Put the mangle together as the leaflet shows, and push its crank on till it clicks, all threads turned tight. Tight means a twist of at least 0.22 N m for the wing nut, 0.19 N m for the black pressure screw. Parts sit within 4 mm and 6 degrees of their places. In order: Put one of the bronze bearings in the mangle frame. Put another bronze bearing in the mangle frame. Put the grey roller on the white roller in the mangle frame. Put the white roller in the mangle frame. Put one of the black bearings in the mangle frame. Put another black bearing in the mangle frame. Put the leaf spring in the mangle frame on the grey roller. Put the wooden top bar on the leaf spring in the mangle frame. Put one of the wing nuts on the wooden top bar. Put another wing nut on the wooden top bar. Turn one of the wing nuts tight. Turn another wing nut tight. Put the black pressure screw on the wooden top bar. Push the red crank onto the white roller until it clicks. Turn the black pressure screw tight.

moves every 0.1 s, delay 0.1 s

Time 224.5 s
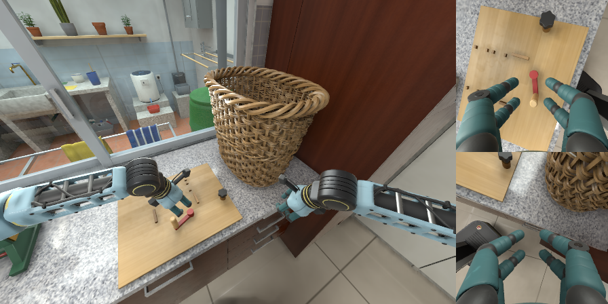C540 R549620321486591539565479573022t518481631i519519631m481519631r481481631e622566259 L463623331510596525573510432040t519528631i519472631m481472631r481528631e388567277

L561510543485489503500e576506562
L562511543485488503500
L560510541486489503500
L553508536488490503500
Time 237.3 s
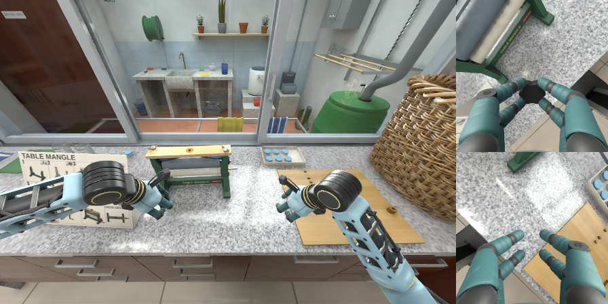C540 R549620321485591539565479573023t518481631i519519631m481519631r481481631e595613249 L447612320515591538566519427016t519516630i519484630m481483631r481518631e375561257

R503499499499502501500t500498500i500502500m500502500r500498500 Li502543466m502547463r502453464
R509500500498505502500e504498500 Li502543466m502547463r502453464
R519500502496511503500m500501500e512493499 Li502543466m502547463r502453464
R530500504494518505500e521486497 Li502543466m502547463r502453464
R543499506492526507500e529478496 Li502543466m502547463r502453464
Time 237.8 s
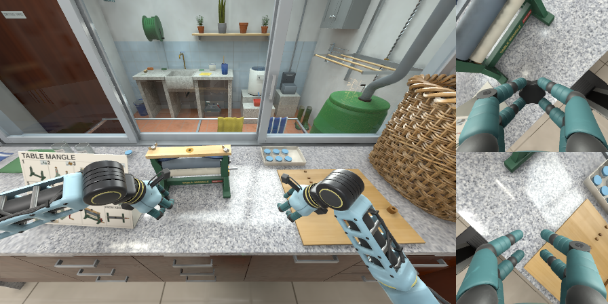C540 R552620322486592537570483569026t518479631i519521631m481521631r481479631e598611249 L447612320515591538566519427016t519516630i519484630m481483631r481518631e375561257

R555499507489533509500e535471493 Li502543466m502547463r502453464
R565499509488539510500e538465492 Li502543466m502547463r502453464
R572499510487543511500e536462493 Li502543466m502547463r502453464
R575498511487546510500e529466495 Li502543466m502547463r502453464
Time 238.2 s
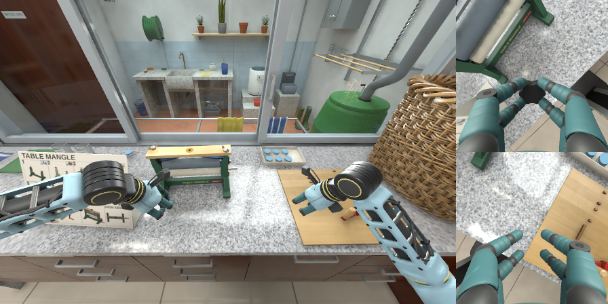C540 R570620324489595531592498540026t518479631i519521631m481521631r481479631e610601247 L447612320515591538566519427016t519516630i519484630m481483631r481518631e375561257

R576498511487548509500e525466499 Li502543466m502547463r502453464
R575500511487548507500e517473503 Li502543466m502547463r502453464
R575503510487548506500e510481508 Li502543466m502547463r502453464
R574507510488549505500e504489512 Li503543466m502547463r502453464
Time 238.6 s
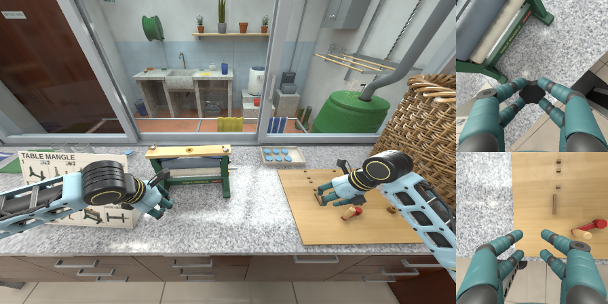C540 R597621329493598519597511480026t518479631i519521631m481521631r481479631e616592247 L447612320515591538566519427016t519516630i519484630m481483631r481518631e375561257

R572514510489549503500 Li503543466m502547463r502453464
R569520509489548501500 Li503543466m502547463r502453464
R565525509490547500500 Li503543466m502547463r502453464
R558526508491542499500 Li503543466m502547463r502453464
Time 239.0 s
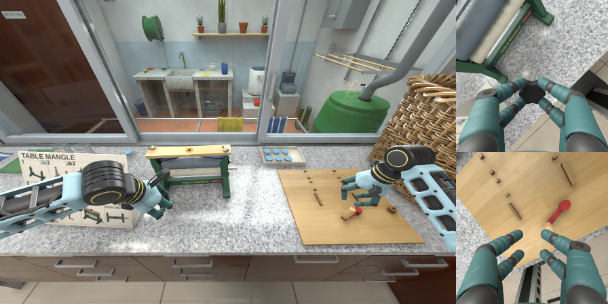C540 R618625331496599511576510436026t518479631i519521631m481521631r481479631e615590253 L447612320515591538566519427016t519516630i519484630m481483631r481518631e375561257

R549525506492537499500 Li503543466m502547463r503453464
R537521505494528498500 Li503543466m503547463r503453464
R526516503496521498500 Li503543466m503547463r503453464
R515510502498513497500 Li503543466m503547463r503453464
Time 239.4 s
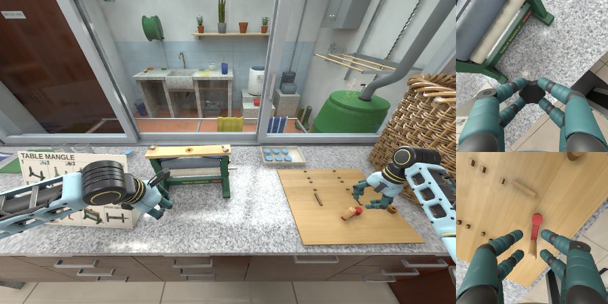C540 R634633333497600503545504411026t518479631i519521631m481521631r481479631e613589260 L447612320515591538566519427016t519516630i519484630m481483631r481518631e375561256

R507504501499506498500 Li503543466m503547463r503453464
Li503543465m503547463r503453463
Li503543465m503547463r503453463
R499500499 Li503543465m503547463r503453463
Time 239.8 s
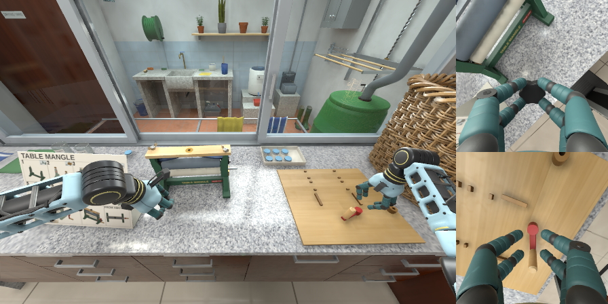C540 R637635334499600501537501407026t518479631i519521631m481521631r481479631e612589261 L447612320515591538566519427016t519516630i519484630m481483631r481518631e375561256

Li503543465m503547463r503453463
Li503543465m503547463r503453463
Li503543465m503547463r503453463
Li503543465m503547463r503453463
Li503543465m503547463r503453463
Li503543465m503547463r503453463
R498499498 Li503543465m503547463r503453463
Li503543465m503547463r503453463
Li503543465m503547463r503453463
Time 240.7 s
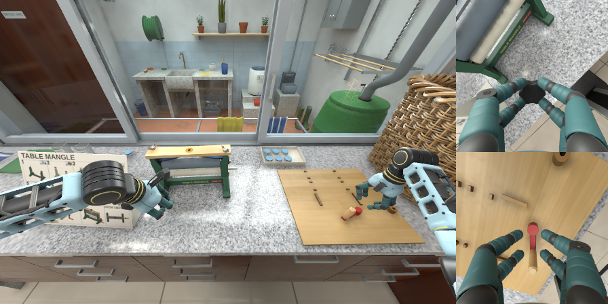C540 R637635334499600501538501407026t518479631i519521631m481521631r481479631e612590261 L447612320515591538566519427016t519516630i519484630m481483631r481518631e375561256

Li503543465m503547463r503453463
Li503543465m503547463r503453463
Li503543465m503547463r503453463
R500500499 Li503543465m503547463r503453463
R500505499 Li503543465m503547463r503453463
R500513499 Li503543465m503547463r503453463
R500524498499500499500 Li503543465m503547463r503453463
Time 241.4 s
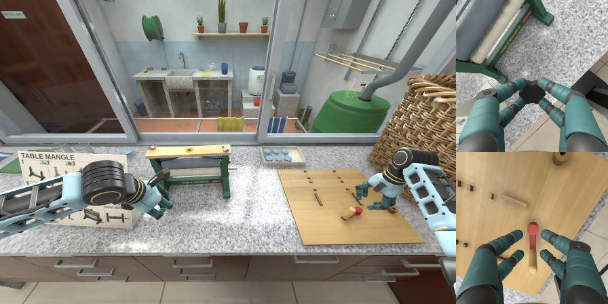C540 R637636334499600501538501407026t518479631i519521631m481521631r481479631e612590261 L447612320515591538566519427016t519516630i519484630m481483631r481518631e375561256

R501532498 Li503543465m503547463r503453463
R501536498499500499500 Li503543465m503547463r503453463
R500534499t500506500i500495500m500495500r500504500 Li503543465m503547463r503453463
R499526499 Li503543465m503547463r503453463
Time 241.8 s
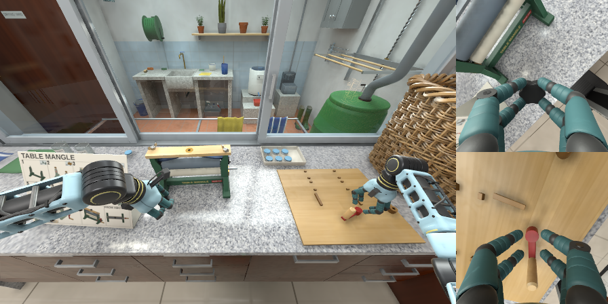C540 R637646334500600500538500407026t518479631i519521631m481521631r481479631e610593262 L447612320515591538566519427016t519516630i519484630m481483631r481518631e375561256

R500516499t500506500m500495500 Li503543465m503547463r503453463
R499508499t500506500i500495500m500495500r500504500 Li503543465m503547463r503453463
Rt500506500i500495500m500495500r500504500 Li503543465m503547463r503453463
Rt500506500m500495500r500504500 Li503543465m503547463r503453463
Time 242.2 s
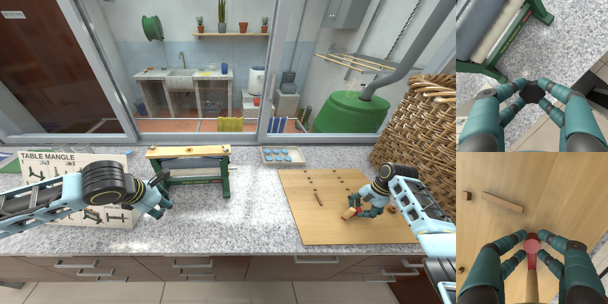C540 R637652334500600500538500407011t518488631i519515631m481514631r481484631e609594263 L447612320515591538566519427016t519516630i519484630m481483631r481518631e375561256

Rt500506500i500495500m500495500r500504500 Li503543465m503547462r503453463
Rt500506500i500495501m500494500r500504501 Li503543465m503547462r503453463
Ri500495500m500499499r500504500 Li503543465m503547462r503453463
Ri500495500m500500499r500504500 Li503543465m503547463r503453463
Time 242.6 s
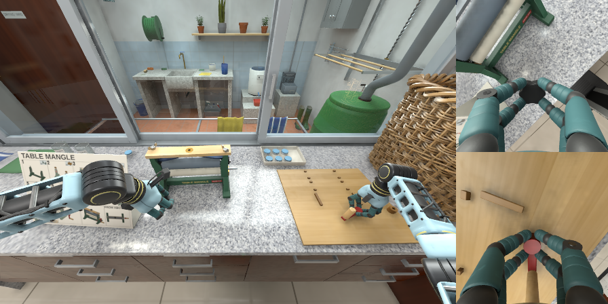C540 R637652334500600500538500407001t518493632i519510631m481511632r481488631e609594263 L447612320515591538566519427016t519516630i519484630m481483631r481518631e375561257

Ri500495500r500505500 Lt498472486i503543466m503547463r503453463
Rt500509495i500488494m500486494r500511495 Li503543466m503547463r503453463
Rt500521487i500471481m500468482r500529482 Li503543466m503547463r503453463
Rt500531477i500459463m500456465r500540465 Li503543465m503547463r503453463
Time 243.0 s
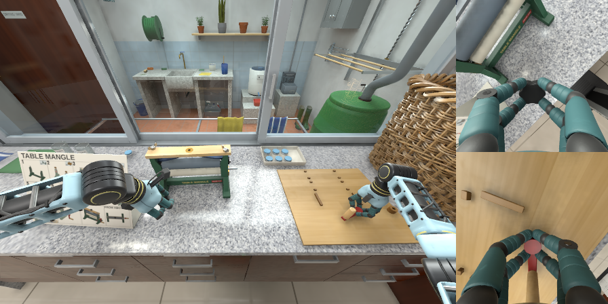C540 R637652334500600500538500407000t519495631i519507631m481509630r481492631e609594262 L447612320515591538566519427016t519516630i519484630m481483631r481518631e375561256

Rt500523484i500467473m500465474r500533475 Li503543465m503547463r503453463
R500498498t499520487i500469477m500472480r500527481 Li503543466m503547463r503453463
R500495498 Li503543466m503547463r503453463
R499490498 Li503543466m503547463r503453463
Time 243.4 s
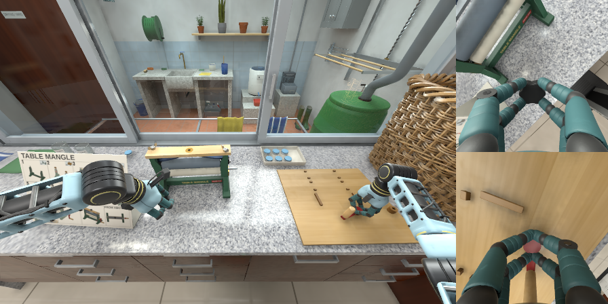C540 R637652334500600500538500407000t520500628i519506630m481503629r481496628e609594262 L447612320515591538566519427016t519516630i519484630m481483631r481518631e375561256

R498483498500499500500 Li503543466m503547463r503453463
R493477498501494501500r500527480 Li503543466m503547463r503453463
R486471496502488501500 Li503543466m503547463r503453463
R476468495503480501500t499521486i500463471m500468475r500531476e511494484 Li503543466m503547463r503453463
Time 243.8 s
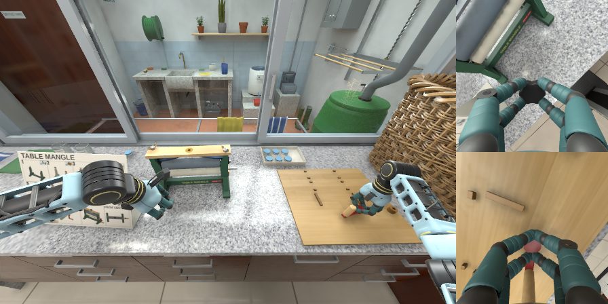C540 R636647334500600501541501409000t520501628i519507631m481503629r481496629e610593260 L447612320515591538566519427016t519516630i519484630m481483631r481518631e375561256

R466468492504471501500t499523483i500460465m500465470r500534471 Li503543466m503547463r503453463
R456470491505462501500t498526480i500457459m500462464r500537465 Li503543466m503547463r503453463
R447474489507454502500 Li503543466m503547463r503453463
R441477489508449501500t498525481 Li503543466m503547463r503453463
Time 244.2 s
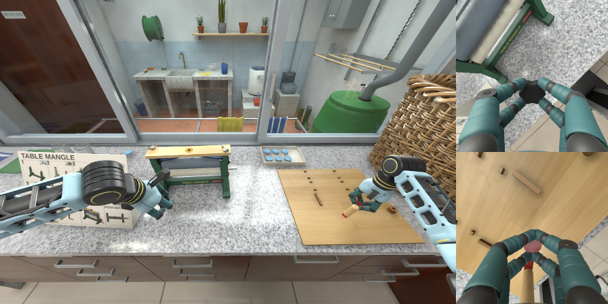C540 R626637332499600506568505427000t520501627i519508632m481503629r481496628e614592253 L447612320515591538566519427016t519516630i519484630m481483631r481518631e375561256

R438479488509446500500m500463465r500536466 Li503543466m503547463r503453463
R437480488509445499500 Li503543466m503547463r503453463
R437480488510445498500 Li503543466m503547463r503453463
R437480488510445497500 Li503543466m503547463r503453463
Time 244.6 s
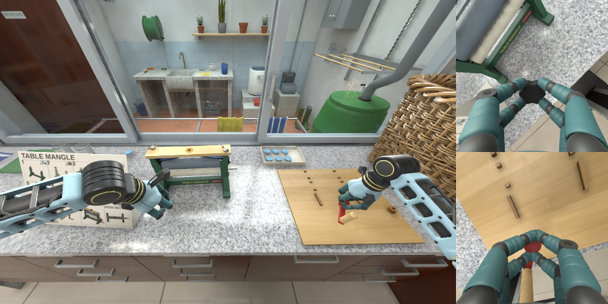C540 R606630329495599514597508478000t520503626i519508631m481503629r481496629e617591246 L447612320515591538566519427016t519516630i519484630m481483631r481518631e375561257

R437480488511445496500t499523483 Li503543466m503547463r503453463
R437480488512445494500 Li503543466m503547463r503453463
R437480488513445493500 Li503543466m503547463r503453463
R437480488514446492500 Li503543466m503547463r503453463
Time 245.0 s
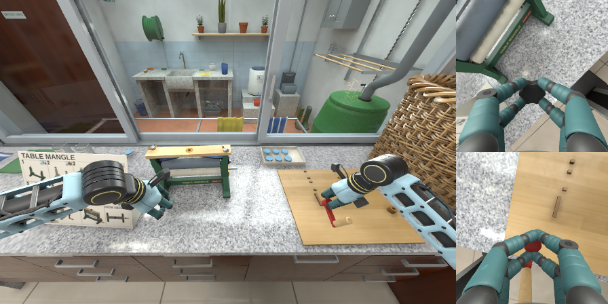C540 R583623326490597523589498545000t520503626i519507631m481504629r481495629e618589245 L447612320515591538566519427016t519516630i519484630m481483631r481518631e375561257

R437480488514446491500 Li503543466m503547463r503453463
R438480488515447490500 Li503543466m503547463r503453463
R439480488515449489500 Li503543466m503547463r503453463
R445482489514454489500 Li503543466m503547463r503453463
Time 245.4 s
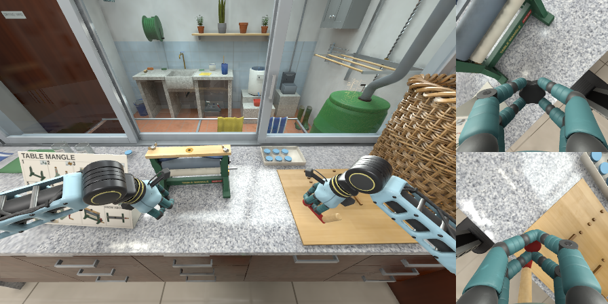C540 R566618323486594530554482582000t520503626i519508632m481503629r481495629e617589249 L447612320515591538566519427016t519516630i519484630m481483631r481518631e375561257

R452484491513460490500 Li503543466m503547463r503453463
R462487493510468492500 Li503543466m503547463r503453463
R472491495508476495500 Li503543466m503547463r503453463
R483494496505485497500 Li503543466m503547463r503453463
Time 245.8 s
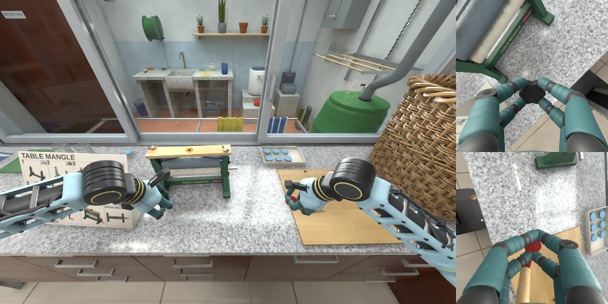C540 R551613321482592536512466593000t520503626i519509632m481503629r481495629e615590255 L447612320515591538566519427016t519516630i519484630m481483631r481518631e375561257

R491496497 Li503543466m503547463r503453463
Li503543466m503547463r503453463
Li503543466m503547463r503453463
Li503543466m503547463r503453463
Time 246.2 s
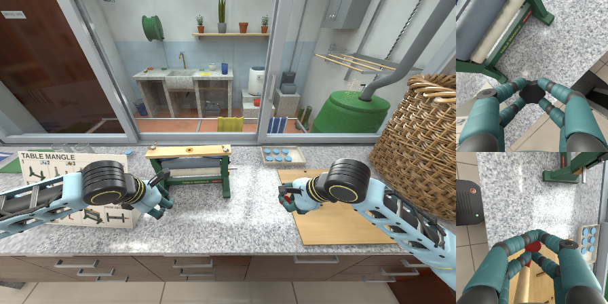C540 R547612320480591537503463593000t520503626i519510632m481503629r481495629e614591256 L447612320515591538566519427016t519516630i519484630m481483631r481518631e375561257

Li503543466m503547463r503453463
Li503543466m503547463r503453463
Li503543466m503547463r503453463
Li503543466m503547463r503453463
Li503543466m503547463r503453463
R501500499 Li503543466m503547463r503453463
R502500499 Li503543465m503547462r503453462
Li503543465m503547462r503453462
Li503543465m503547462r503453462
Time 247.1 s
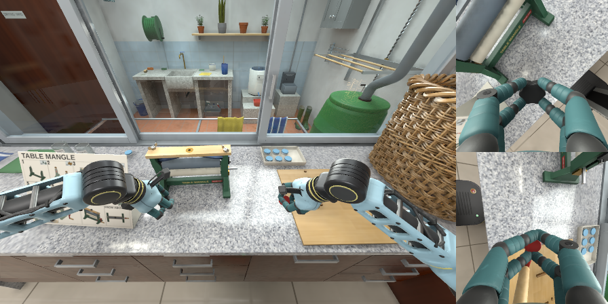C540 R548612320480591537503463593000t520503626i519510632m481503629r481495629e614591256 L447612320515591538566519427016t519516630i519484630m481483631r481518631e375561257

Li503543466m503547463r503453463
Li503543466m503547463r503453463
Li503543465m503547462r503453462
R501500498500500499500 Li503543465m503547462r503453462
R503502499499500499500 Li503543465m503547462r503453462
R507504499498500498500 Li503543465m503547462r503453462
R512509501496499497500 Li503543465m503547462r503453462
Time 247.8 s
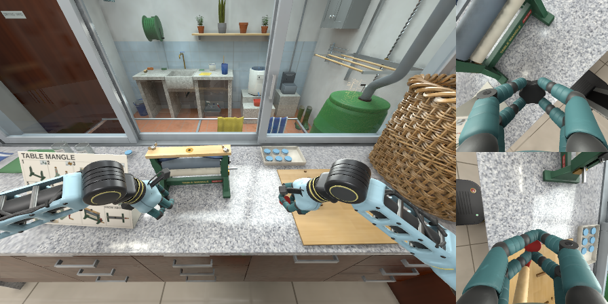C540 R548613320481591536503464593000t520503626i519510632m481503629r481495629e614590255 L447612320515591538566519427016t519516630i519484630m481483631r481518631e375561257

R518514501494499495500 Li503543465m503547462r503453462
R525520503492499493500 Li503543465m503547462r503453462
R530524503490499492500 Li503543465m503547462r503453462
R534527503489499491500 Li503543465m503547462r503453462
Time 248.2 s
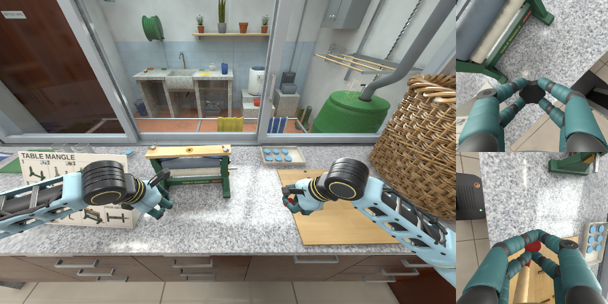C540 R554618321485594530500470595000t520503626i519510632m481503629r481495629e616589255 L447612320515591538566519427016t519516630i519484630m481483631r481518631e375561257

R536529503489499490500 Li503543465m503547462r503453462
R537530504488499490500 Li503543465m503547462r503453462
R537530504488499490500 Li503543465m503547462r503453462
R537530504488498490500 Li503543465m503547462r503453462
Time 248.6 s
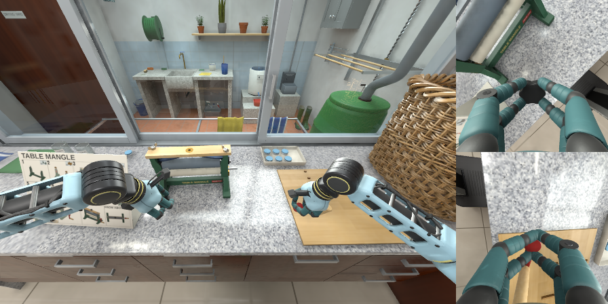C540 R568629323496599515496485599000t520503626i519510632m481503629r481495629e616588255 L447612320515591538566519427016t519516630i519484630m481483631r481518631e375561257

R536530504488498490500 Li503543465m503547462r503453462
R534530504489499490500 Li503543465m503547462r503453462
R531529504490499491500 Li503543465m503547462r503453462
R526527503492499492500 Li503543465m503547462r503453462
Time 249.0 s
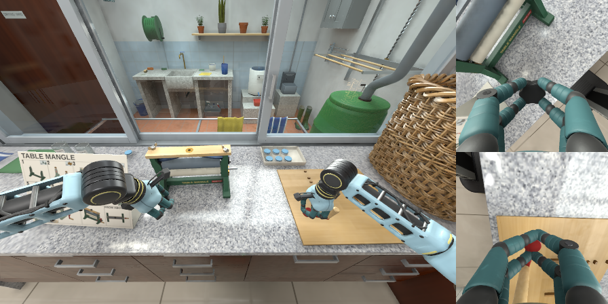C540 R578638324504600503493497600000t520503626i519510632m481503629r481495629e614590257 L447612320515591538566519427016t519516630i519484630m481483631r481518631e375561256

R520525501494499494500 Li503543465m503547462r503453462
R514521501496499495500 Li503543465m503547462r503453462
R509517500 Li504543465m503547462r503453462
R504512500 Li504543465m503547462r503453462
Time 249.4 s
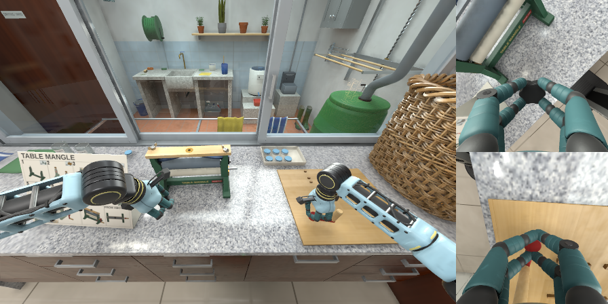C540 R585646325511599496492505600000t520503626i519510632m481503629r481495629e613591258 L447612320515591538566519427016t519516630i519484630m481483631r481518631e375561256

R501508499 Li504543465m503547462r503453462
Li504543465m503547462r503453462
Li504543465m503547462r503453462
Li504543465m503547462r503453462
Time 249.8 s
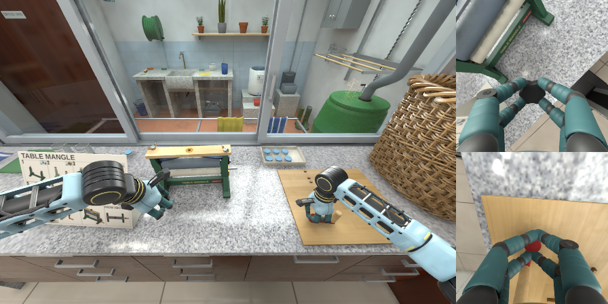C540 R585649325512599496492505600000t520503626i519510632m481503629r481495629e612592258 L447612320515591538566519427016t519516630i519484630m481483631r481518631e375561256

R500499499 Li504543465m503547462r503453462
Li504543465m503547462r503453462
Li504543465m503547462r503453462
Li504543465m503547462r503453462
Li504543465m503547462r503453462
R500500499 Li504543465m504547462r503453462
R500501499 Li504543465m504547462r503453462
R500503499499500501500 Li504543465m504547462r503453462
R500505498 Li504543465m504547462r503453462
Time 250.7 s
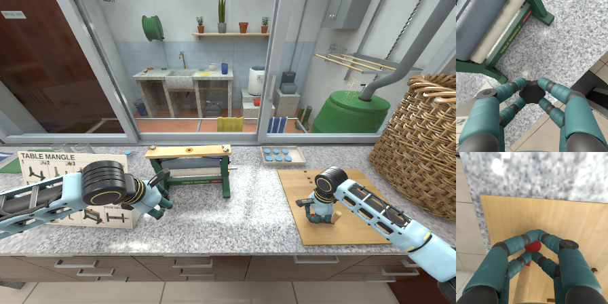C540 R585650325511599496492505600000t520503626i519510632m481503629r481495629e612592258 L447612320515591538566519427016t519516630i519484630m481483631r481518631e375561256

R499506499 Li504543465m504547462r503453462
R499505499500500501500 Li504543465m504547462r504453462
R500503499 Li504543465m504547462r504453462
Li504543465m504547462r504453462
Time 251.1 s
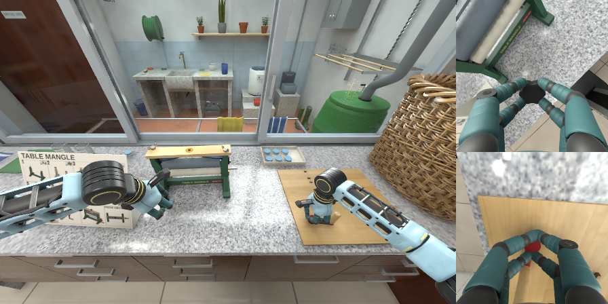C540 R585652325510599495492506600000t520503626i519508631m481503629r481495629e612593258 L447612320515591538566519427016t519516630i519484630m481483631r481518631e375561256

Li504543465m504547462r504453462
Li504543465m504547462r504453462
Li504543465m504547462r504453462
Li504543465m504547462r504453462
Rt499521484i500456460m500463466r500538467 Li504543465m504547462r504453462
Rt499510492i500466474m500474479r500527480 Li504543465m504547462r504453462
Rt499489502i500492493m500499497r500503497 Li504543465m504547462r504453462
Rt499476505i500511499m500517502r500485502 Li504543465m504547462r504453462
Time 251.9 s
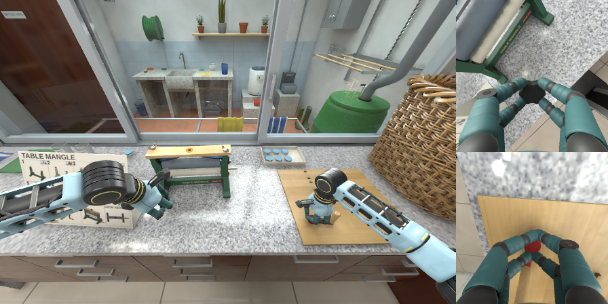C540 R585652325510599495492506600000t520502626i519508631m481504629r481494629e612593258 L447612320515591538566519427016t519516630i519484630m481483631r481518631e375561257

Rt499476505i500515500m500518502r500484502 Li504543465m504547462r504453462
Rt499480504i500517502r500484502 Li504543465m504547462r504453462
R500501498t499486502i500509501r500488502 Li504543465m504547462r504453462
Rt498491501i500503500r500491501 Li504543465m504547462r504453462
